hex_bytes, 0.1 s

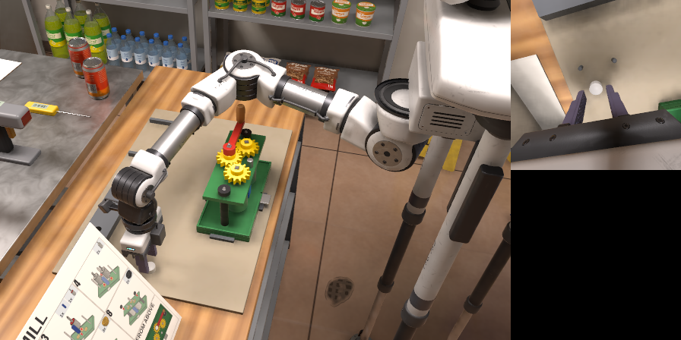R -213 891 660, 0 100 0, 21 0 98, 38. Base. Camera 938, 2 68 73, 100 -3 0

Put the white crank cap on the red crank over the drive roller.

7FD7F783A800800800A8A800800800
